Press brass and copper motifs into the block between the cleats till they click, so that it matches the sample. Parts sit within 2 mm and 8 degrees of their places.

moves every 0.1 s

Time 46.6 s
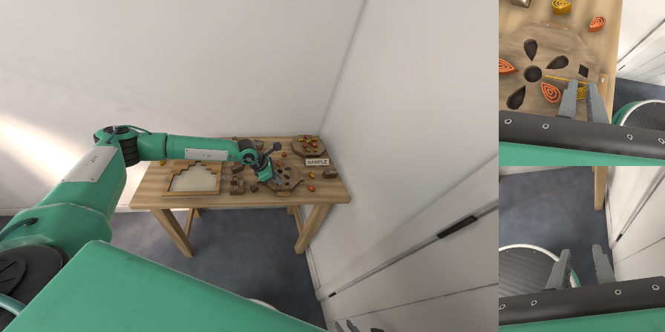C546 R578704255493576564599499513030e539633142 L535645364565576503505500400014e411582342 E518545

L500503499
L500501499
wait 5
L500500499
hold
hold
L500500499500500500510
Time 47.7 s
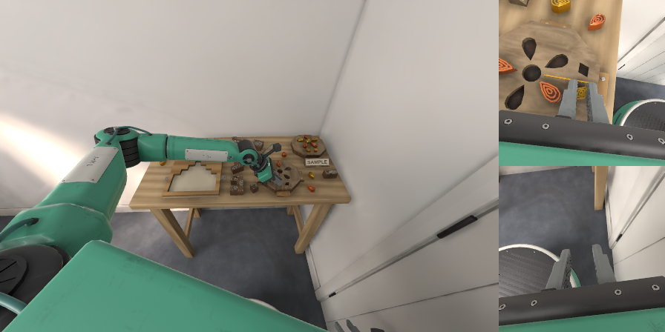C546 R578704255493576564599499513030e539633142 L535646364565576503504500400014e411582342 E518545

L500500499500500500508
hold
hold
L500497499
L500494499
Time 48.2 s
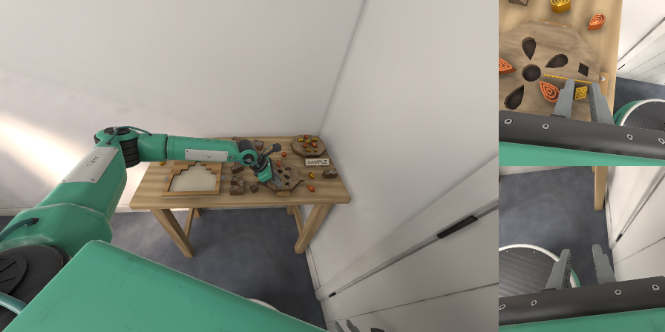C546 R578704255493576564599499513030e539633142 L535646364565576502504500400022e411582341 E518545

L500492499
L500491499
L500493499
hold
L501498499
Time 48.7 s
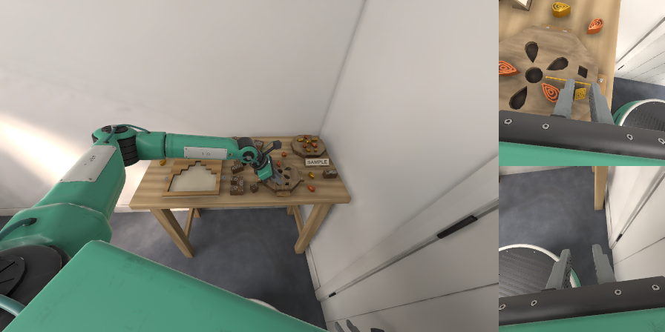C546 R578704255493576564599499513030e539633142 L535643364565576502504500400022e411581342 E518545

L501499499500500500478
hold
hold
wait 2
L500501499
L500504499
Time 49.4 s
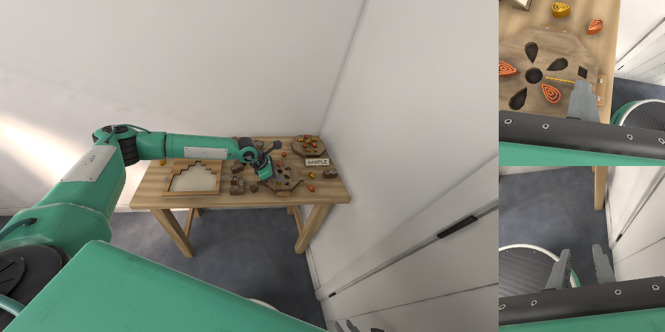C546 R578704255493576564599499513030e539633142 L535643364565576502504499400000e411581342 E518545

L500507499
L500509499
L499511499
L499515499
L499516499
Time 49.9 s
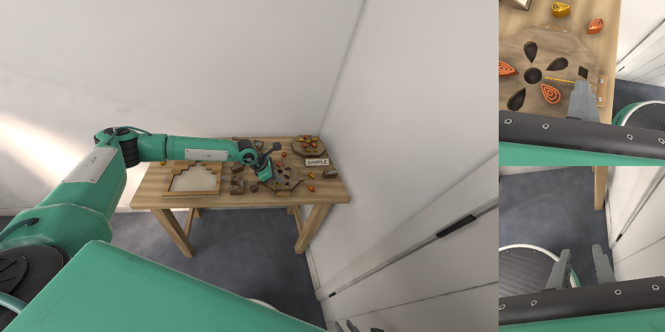C545 R578704256493576564599499513030e540633143 L535645365566575503504500400000e411583342 E518545

L499517498
hold
hold
L499514499
L499511499
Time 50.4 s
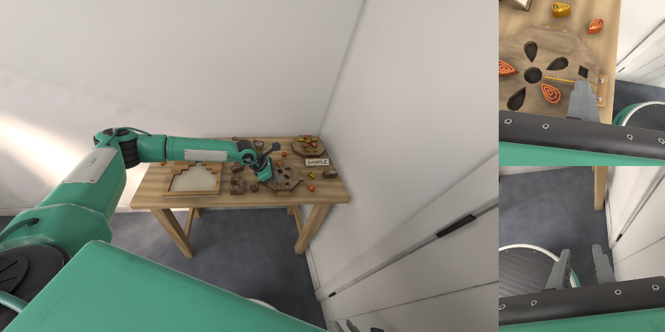C545 R578704256493576564599499513030e540633144 L535645365567574503504500400000e411583342 E518545

L499504499
L498497499
L494487501499499502500
L487477505500498501510
L477474509500496500507
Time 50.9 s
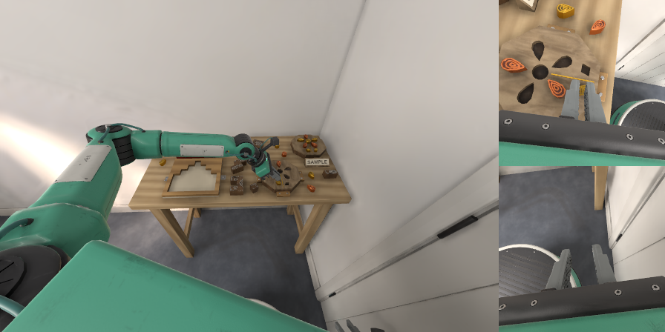C546 R578704255492576564599499513030e539633142 L531639365565576504506499400010e408580341 E518545

L467478514500495500500e473485491
L459484518500494500500e467486487
L453489521500494500506
L450494522500494500500
L450498522500493500500
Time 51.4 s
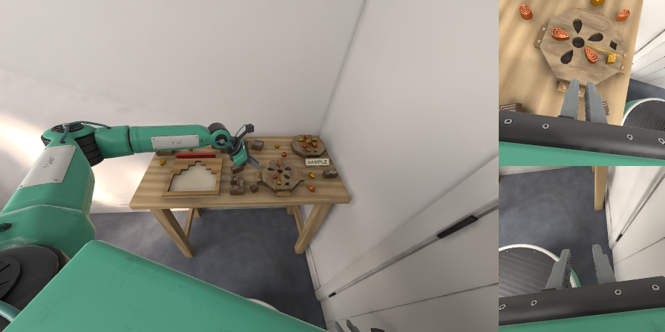C546 R578704255493576564599499513030e539633142 L508633376564576511517499401010e392575334 E518545

L449501523500493500500
L449501523500493500505
L449501523500493501500e475495481
L450501523500493501503e478495482
L450500523501493500500e479497481
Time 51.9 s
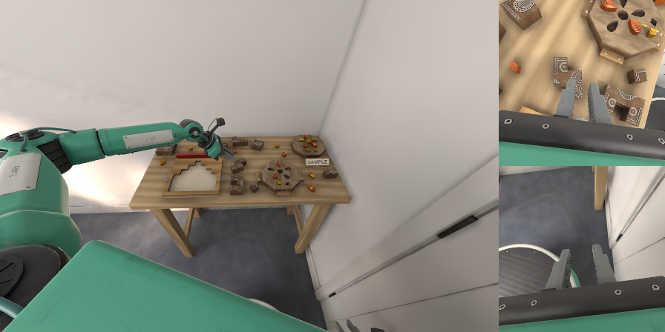C546 R578704255493576564599499513030e540633142 L485633387563576518528499404018e377573323 E518545

L449502522500493500503e481498482
L449501522500493500500e483498483
L450501522500493500503e486497486
L449501523501493500500
L449500523501493501503
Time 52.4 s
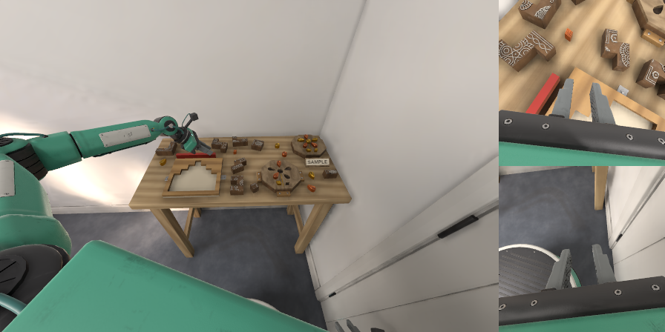C546 R578704255493576564599499513030e540633142 L458634400560576526540499408024e368572315 E518545

L449501522500493501500
L449500523500493500503
L450501523500493500500
L450501523501493500503
L454502522501493500500
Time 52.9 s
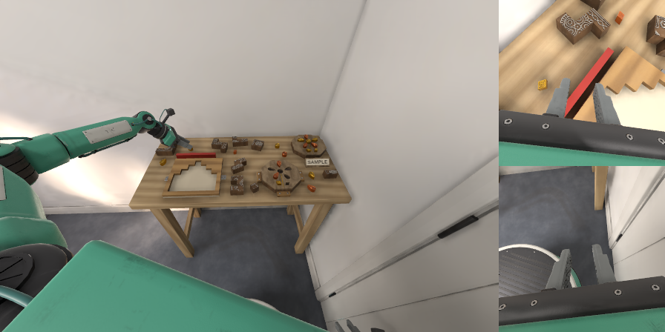C546 R578704255493576564599499513030e540633142 L428636413556576534552500415033e365572311 E518545

L460504521500493501503
L473508520500493501500
L485512518500494500500
L497515514501494500500
L505514510501495501503
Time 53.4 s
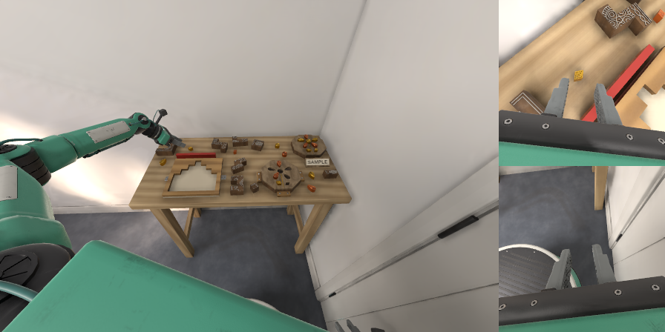C546 R579704255493576564599499513030e540633142 L419642423552576540561500421039e368575313 E518545

L507510506500496501500
L505506503e506500507
L502502501500499500500
L501499500501499500500
hold
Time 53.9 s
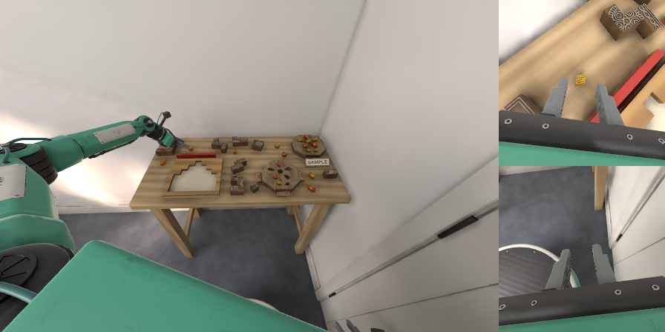C546 R579704255493576564599499513030e540633142 L420645425550576541564500423039e370576316 E518545

hold
hold
hold
L501498499
L501497499
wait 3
L502501500500500500492
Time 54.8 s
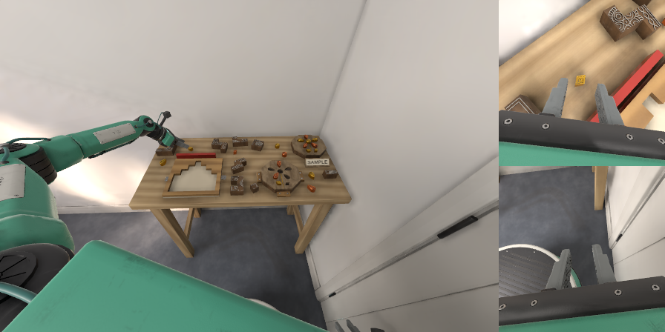C546 R579704255493576564599499513030e540633142 L420644425550576542564500423039e370576316 E518545

L504505502500500500488
L507509505
L509512507
L509513507
L509511506
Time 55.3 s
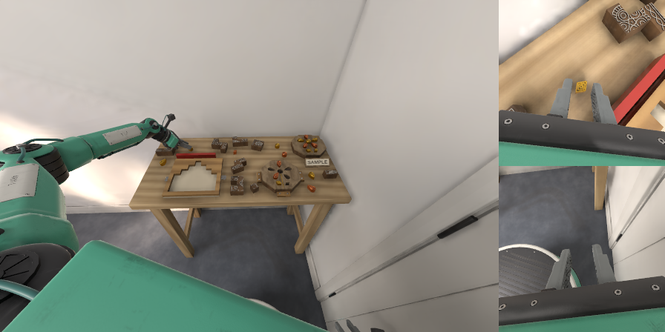C546 R578704255493576564599499513030e540633142 L424650428550576541564500423027e374579319 E518545

L507507504
L505504502
hold
hold
L500498499500500500483
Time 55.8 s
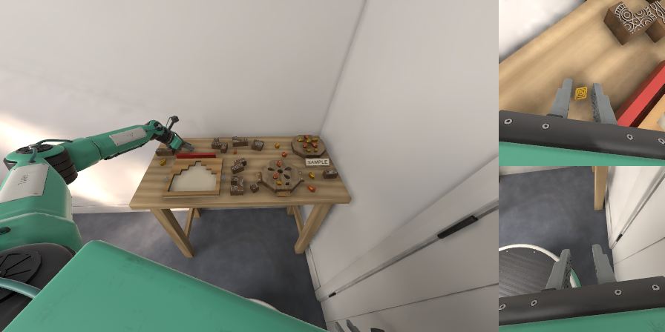C546 R578704255493576564599499513030e540633142 L425653429550576541564500423027e376581321 E518545

hold
hold
hold
L501498499500500500496
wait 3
L500494499
L501489499
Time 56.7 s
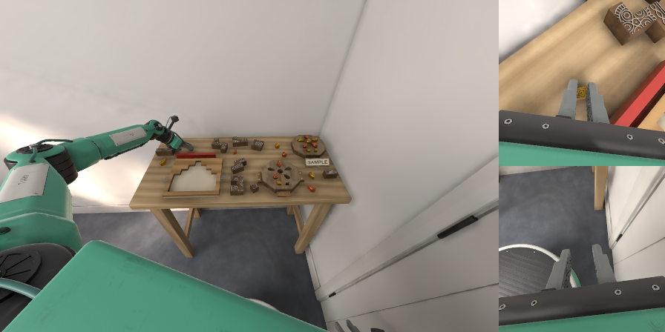C546 R578704255493576564599499513030e540633142 L425652429550576541564499423014e376581321 E518545

L502482498
L505476496
L512472491500498500500
L521470487500497500500
L530473481500496500500
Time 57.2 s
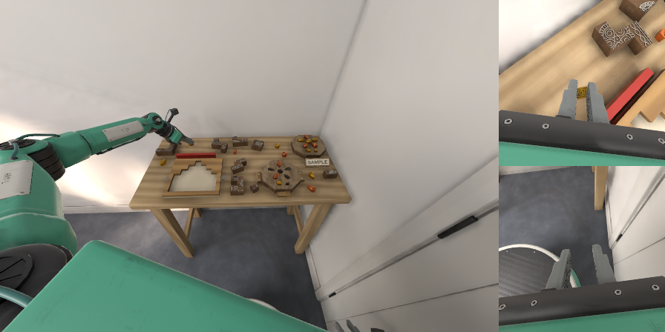C546 R579704255493576564599499513030e540633142 L430641426549576543566500425014e373575318 E518545

L538479476500495500500
L544486473500494500500
L547492471500494500500e499489500
L549496470500494500500e503491504
L549498470500494500500e507495508
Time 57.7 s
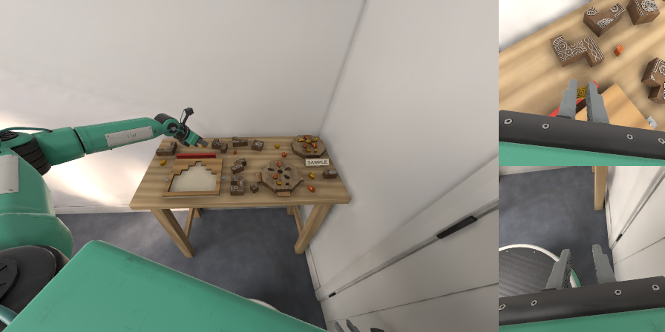C546 R578705255493576564599499513030e540633143 L452635413545576547573500431014e371569317 E518545

L550499470500494500500
L549500470500493500500
L549499470500493500500
L549500470500493499500
L549500470500494500500e523508519
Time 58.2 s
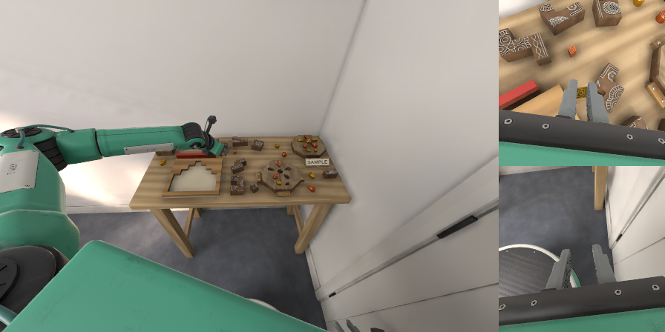C546 R578704255493576564599499513030e540633143 L477635398539576552580500440014e378571324 E518545

L549499470500494500500e529507522
L549499471500493500500
L549500470500493500500
L549500470500494500500e541512523
L549499470500494500500e544512522
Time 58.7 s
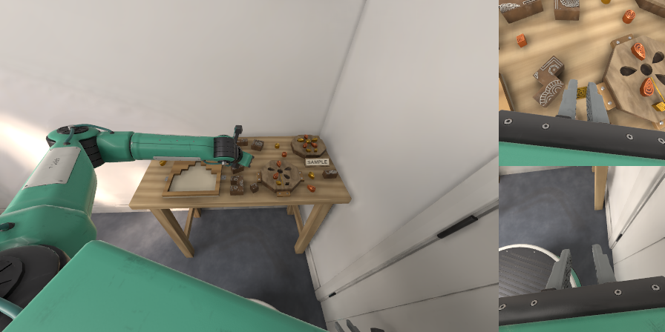C546 R578704255493576564599499513030e539633142 L500635384533576556586500449014e395577335 E518545

L549499470500494500500e548511521
L548500470501494500500e552512519
L546501472501494500500
L542503474500494500500
L538504476500494500500
